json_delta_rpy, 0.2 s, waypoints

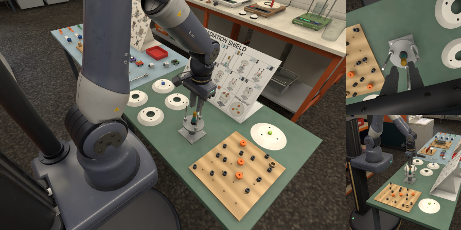R 410 2 160, -1 0 -100, 0 100 0, 23. Base. Camera 11 -330 644, 45 52 -72, 77 -64 2

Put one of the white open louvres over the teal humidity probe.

{"arm": {"position": {"x": 4.6, "y": 12.8, "z": 36.8}, "rotation": {"roll": 0.0, "pitch": 0.0, "yaw": 2.5}, "grip": 0.11}, "base": {"forward": 0.0, "left": -0.1, "turn_left": 0.0}}
